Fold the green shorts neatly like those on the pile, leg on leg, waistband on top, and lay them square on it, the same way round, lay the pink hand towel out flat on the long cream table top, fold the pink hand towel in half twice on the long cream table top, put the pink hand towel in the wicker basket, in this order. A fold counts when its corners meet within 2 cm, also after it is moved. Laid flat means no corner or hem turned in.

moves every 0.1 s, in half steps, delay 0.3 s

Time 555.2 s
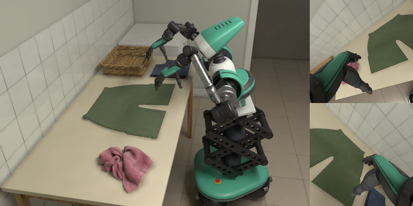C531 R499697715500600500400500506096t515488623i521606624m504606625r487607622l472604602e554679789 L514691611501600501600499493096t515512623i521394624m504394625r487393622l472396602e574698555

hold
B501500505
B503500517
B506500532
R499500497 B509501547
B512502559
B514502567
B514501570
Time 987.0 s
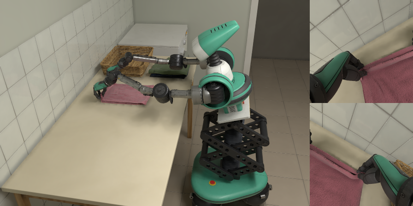C531 R416753751483598488404486523000t513541624i522552626m502552627r487547621l472549609e531723757 L406753705489598518597514482000t519463626i522446627m502450626r487453622l472451609e505720643

R489504502 L489504502
hold
hold
hold
hold
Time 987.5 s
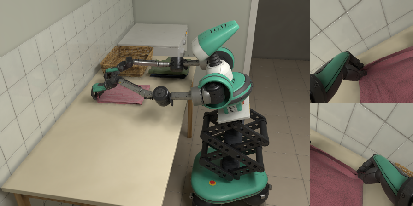C531 R409754753466594492408468524000t513541624i522553626m502552627r487547621l472549609e532728757 L399755706472594521594531485000t519463626i522446627m502450626r487453622l472451609e505724642

hold
hold
R503494499 L503492499
R504486500 L505486498
R509478499501500498500 L510478497
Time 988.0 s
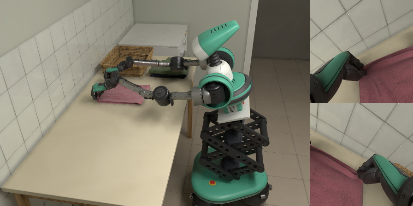C531 R409754753466594492408468525000t513541624i522553626m502552627r487547621l472549609e532728757 L399754706472594521594531485000t519463626i522446627m502450626r487453622l472451609e505724642

R514470497499500497500 L513470499499502497500
R518462496499500497500 L518460496
R523458496499500497500 L523456496
R526456495500498496500 L526456495500500496500e496490471
R527458495e508488524 L526458493
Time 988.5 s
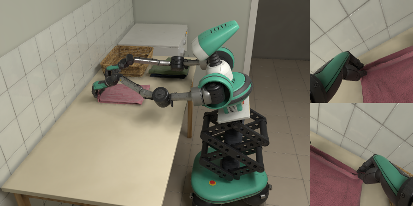C531 R411749752467594492408470525000t513541624i522553626m502552627r487547621l472549609e533727759 L401749706473594521594530485000t519463626i522446627m502450626r487453622l472451609e504724640

R528458493e510490525 L528458493
R530460494e511496523 L532458495
R533462493e511498523 L533460493
R533462493500500500500 L533460493
R534462494 L534462494501500503500
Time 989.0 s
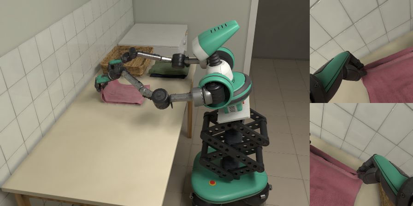C531 R419738751469595492407471524000t513541624i522552626m502552627r487547621l472549609e536725765 L409738704475595520595529484000t519463626i522446627m502450626r487453622l472451609e503723632

R537464493499500502500 L537464493
R540472490 L540472491499500502500
R544476491501500503500 L543476493501500503500
R547484490502502507500 L547486490502500507500
R549492489503502510500 L549492489501500509500
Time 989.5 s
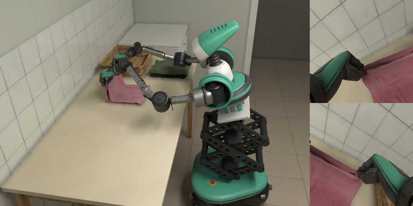C531 R428728749467594492408470525000t513541624i522552626m502552627r487547621l472549609e539726772 L418728702473594521594530485000t519463626i522446627m502450626r487453622l472451609e502723625

R551496489503502510500 L550496491503498510500
R551498489502502511500 L550496491502498511500e508516462
R551500489502500511500 L552498492502498511500e510514463
R551500489502500511500 L551500489502498511500
R551500489502502511500 L550504491501498513500
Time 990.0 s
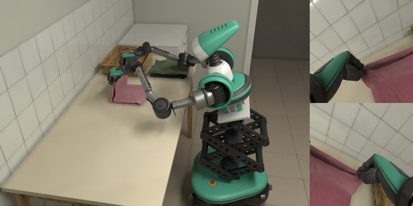C531 R441725746460591494411463526000t513541624i522553626m502552627r487547621l472549609e547730779 L431726699466591522592538486000t519462625i522446627m502450626r487453622l472451609e504728616

R549508489501502513500e537514527 L550508491501498513500
R547516490503502514500 L546516492503498514500
R544524491504502512500 L544524491503498514500
R540530491502502511500 L541528492501498513500
R540532491503502514500 L539532493501498513500e518520475
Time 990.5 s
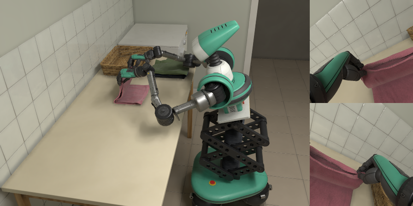C531 R454726743449586497417451526000t513541624i522553626m502552627r487547621l472549609e557735787 L444727697454586524586549489000t519462625i522446627m502450626r487453622l472451609e507733607

R540534491503502514500 L537534493503498514500e519520473
R538534491503502514500 L539536493503498514500
R538536491503502516500 L539538493503498516500
R535534492503502516500 L535534492503498516500
R531532492503502514500 L532532495503498514500
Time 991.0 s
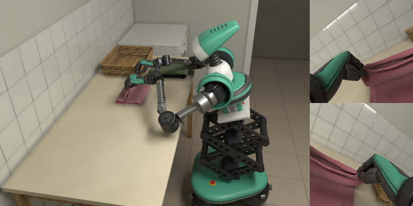C531 R464735741438579501424440526000t513542624i522553626m502552627r487547621l472549609e568741792 L454735694443578525579561493000t519462625i522445627m502450626r487453622l472451609e512739599

R526528495503502514500 L526528495501498513500
R518522496503502510500 L518522496500498511500
R511516498502502507500 L511514498502498507500
R504508500 L506508500
hold
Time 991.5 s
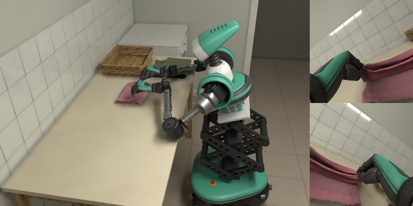C531 R472743739428569504434430526000t513542624i522553626m502552627r487547621l472549609e578747793 L462743692432569526570571496000t519461625i522445627m502450626r487453622l472451609e517746595

hold
hold
L501500496500500500500
hold
R500496496
hold
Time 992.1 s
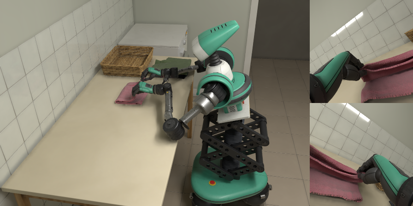C531 R473745739427568505436428526000t513542624i522553626m502552627r487547621l472549609e580748793 L463744693430567526568573497000t519461625i522445627m502450626r487453622l472451609e518747594

hold
L500500496500500500500
Le494490498
L501500496e491482496
Le491478496
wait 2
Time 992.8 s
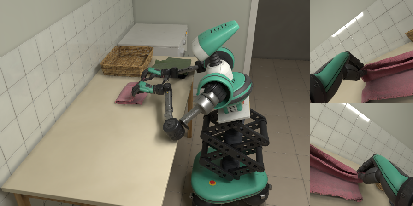C531 R473745739427568505435428526000t513542624i522553626m502552627r487547621l472549609e580749793 L463744692430567525568573497000t519461625i522445627m502450626r487453622l472451609e518747594

hold
hold
R502502501
hold
R500502500e505494498 L500502500e504494500
R500502500e508488496 Le510486497
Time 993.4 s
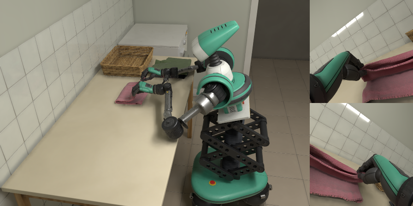C531 R473745739426568505436428526000t513542624i522553626m502552627r487547621l472549609e580748793 L463743692430566525568573497000t519461625i522445627m502450626r487453622l472451609e517744593

Re510482495 Le511480498
Re513480494 Le514478497
R500504500e514474492 Le518474498
Re516470491 L500504500e520470499
Re517470489 Le520466499
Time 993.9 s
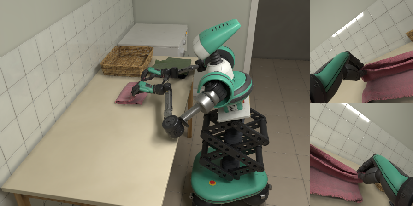C531 R473745739426568505436428526000t513542624i522553626m502552627r487547621l472549609e582746792 L463743692430566525568573497000t519461625i522445627m502450626r487453622l472451609e518742593

Re518468487 Le520464499
Re516466487 Le522462500
Re516464487 Le521462501
Re516464487 Le520462503
Re514464486 L503502499e520462503
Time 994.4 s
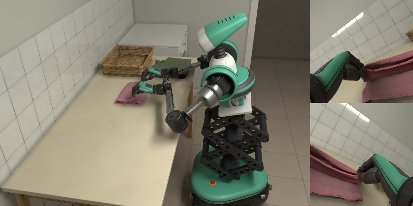C531 R473745739426567505436428526000t513542624i522553626m502552627r487547621l472549609e586738790 L463743692430566525568573497000t519461625i522445627m502450626r487453622l472451609e523733593

Re512466485 Le519462505
R503502499e512466485 Le517464506
R503500499e510468485 Le517464506
Re510468485 Le516464508
Re508468484 L500500500e516464508
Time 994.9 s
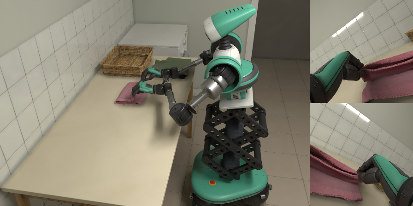C531 R473745739426567505436428526000t513542624i522553626m502552627r487547621l472549609e589728786 L463743692430566525568573497000t519461625i522445627m502450626r487453622l472451609e528723594

Re508470486 L501498498e514468508
R500498500e505474487 Le512472507
Re504478489 Le508478507
Re504482491 L500498500e507482505
Re503486493 Le507486505
